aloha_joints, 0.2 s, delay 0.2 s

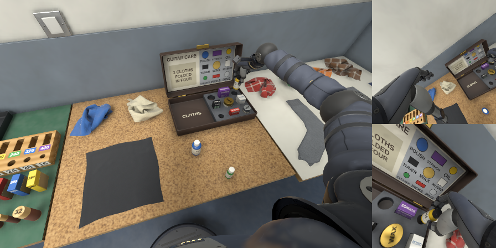R joints 62 53 -60 61 63 -52 15, 678 -476 119, 0 0 -100, 99 -14 0, 22, tips 15 28 124, 24 65 125, 6 64 125, -10 43 56, -22 42 51. L joints 129 -2 -79 67 -93 101 -111, 500 -96 558, 0 0 -100, -100 0 0, 96, tips 15 12 123, 21 -106 124, 4 -106 125, -13 -107 122, -28 -104 102. Torso joints 741. Base. Head -18 52. Camera 122 -24 625, 59 -19 -79, -31 -95 0
[2.243, -0.030, -1.378, 1.169, -1.623, 1.758, -1.944, 1.00, 0.015, 0.012, 0.123, 0.021, -0.106, 0.124, 0.004, -0.106, 0.125, -0.013, -0.107, 0.122, -0.028, -0.104, 0.102, 1.082, 0.926, -1.042, 1.064, 1.108, -0.912, 0.260, 0.23, 0.015, 0.028, 0.124, 0.024, 0.065, 0.125, 0.006, 0.064, 0.125, -0.010, 0.043, 0.056, -0.022, 0.042, 0.051, 0.741, 0.000, 0.000, 0.000, -0.313, 0.908]

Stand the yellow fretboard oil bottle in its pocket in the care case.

[2.243, -0.029, -1.378, 1.170, -1.622, 1.758, -1.943, 1.00, 0.015, 0.012, 0.123, 0.021, -0.106, 0.124, 0.004, -0.106, 0.125, -0.013, -0.107, 0.122, -0.028, -0.104, 0.102, 1.037, 0.900, -1.044, 1.021, 1.098, -0.847, 0.253, 0.07, 0.016, 0.049, 0.117, 0.022, 0.055, 0.122, 0.006, 0.053, 0.120, -0.011, 0.042, 0.056, -0.021, 0.041, 0.051, 0.741, 0.000, 0.000, 0.000, -0.311, 0.908]
